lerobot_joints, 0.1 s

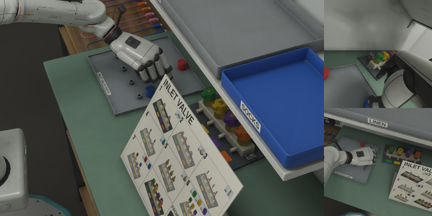R joints -29 8 111 -79 65 95, 645 134 77, 28 -7 -96, 67 -70 25, 35, tips 21 27 176, 22 105 178, 9 62 105, -14 57 94, -30 55 85. Torso joints 320. Base. Camera 407 -1131 1130, 14 72 -68, 98 -22 -3
{"j1.pos": -29.3, "j2.pos": 8.2, "j3.pos": 110.6, "j4.pos": -79.5, "j5.pos": 64.5, "j6.pos": 95.2, "grip.pos": 25, "thumb_x.pos": 21.2, "thumb_y.pos": 27.3, "thumb_z.pos": 176.3, "index_x.pos": 21.6, "index_y.pos": 105.1, "index_z.pos": 178.3, "middle_x.pos": 8.8, "middle_y.pos": 61.5, "middle_z.pos": 105.2, "ring_x.pos": -13.9, "ring_y.pos": 57.1, "ring_z.pos": 93.9, "little_x.pos": -30.1, "little_y.pos": 55.1, "little_z.pos": 84.7, "t1.pos": 320.2, "forward.pos": 0.0, "left.pos": 0.0, "turn_left.pos": 0.0}

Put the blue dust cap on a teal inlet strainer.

{"j1.pos": -31.1, "j2.pos": 5.2, "j3.pos": 114.7, "j4.pos": -79.2, "j5.pos": 65.6, "j6.pos": 97.5, "grip.pos": 26, "thumb_x.pos": 20.9, "thumb_y.pos": 27.7, "thumb_z.pos": 176.3, "index_x.pos": 20.7, "index_y.pos": 105.4, "index_z.pos": 178.2, "middle_x.pos": 9.0, "middle_y.pos": 61.3, "middle_z.pos": 104.8, "ring_x.pos": -13.9, "ring_y.pos": 57.2, "ring_z.pos": 93.9, "little_x.pos": -30.1, "little_y.pos": 55.4, "little_z.pos": 84.4, "t1.pos": 320.2, "forward.pos": 0.0, "left.pos": -0.1, "turn_left.pos": 0.0}
